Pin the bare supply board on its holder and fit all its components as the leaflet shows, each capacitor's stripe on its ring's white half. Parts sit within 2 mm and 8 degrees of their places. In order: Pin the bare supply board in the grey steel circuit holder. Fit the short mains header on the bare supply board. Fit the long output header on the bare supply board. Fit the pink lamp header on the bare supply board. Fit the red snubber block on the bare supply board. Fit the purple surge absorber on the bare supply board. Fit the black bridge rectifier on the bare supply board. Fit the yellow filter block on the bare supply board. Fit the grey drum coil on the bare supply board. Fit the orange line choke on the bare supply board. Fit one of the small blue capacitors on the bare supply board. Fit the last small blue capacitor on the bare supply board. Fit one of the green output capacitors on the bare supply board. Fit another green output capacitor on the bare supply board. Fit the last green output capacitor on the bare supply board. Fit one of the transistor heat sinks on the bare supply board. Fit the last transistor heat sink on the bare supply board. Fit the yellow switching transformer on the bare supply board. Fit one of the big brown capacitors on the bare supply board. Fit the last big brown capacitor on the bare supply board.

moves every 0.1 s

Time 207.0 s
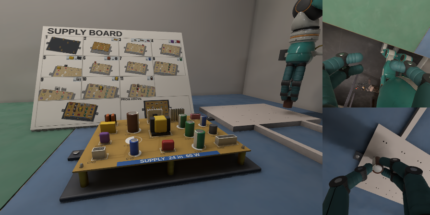C515 R597516356500600500429500430012t500485645i512514647m488516647e619448285 L412484251500600500589500546043t500531630i512471630m488471631e377427185 E489515

R468481484500474500500
R459488480500467500500
R455494478500463500500
R453496477500462500500e496493502
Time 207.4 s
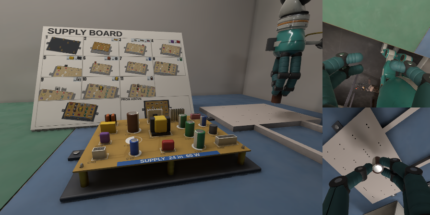C515 R579512347501600501473501404012t500485645i512514647m488516647e619446283 L412484251500600500589500546043t500531630i512471630m488471631e377427185 E489515

R453496477499462500500
R453496477499462500500
R453497477499462501500
R454497477499462501500
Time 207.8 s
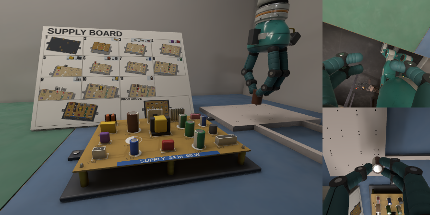C515 R561510337500600500524500403012t500485645i512514647m488516647e616444287 L412484251500600500589500546043t500531630i512471630m488471631e377427185 E489515

R454497478500462500500
R453497477500461500500
R453497477499462500500e478496518
R453496477499462501500e473495519
